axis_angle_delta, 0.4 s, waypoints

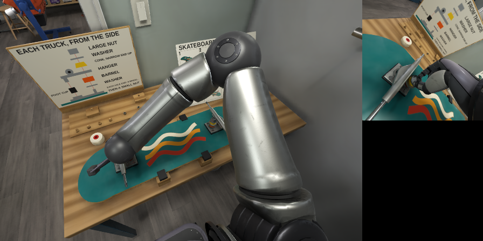R 438 26 123, -1 0 -100, 100 -1 -1, 4, tips 14 27 104, 13 50 105, 5 37 54, -8 34 49. Base. Head -25 52. Camera 120 -33 634, 56 -26 -79, -42 -91 0

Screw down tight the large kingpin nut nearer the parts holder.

position: -0.1 0.1 0.0; rotation: 0.00 -0.01 -1.00 41.2; gripper: 0.0; thumb: 0.2 2.8 -1.2; index: 0.6 -2.8 -1.5; middle: 0.0 0.1 -0.2; ring: 0.0 0.1 -0.2
base: 0.0 0.0 0.0
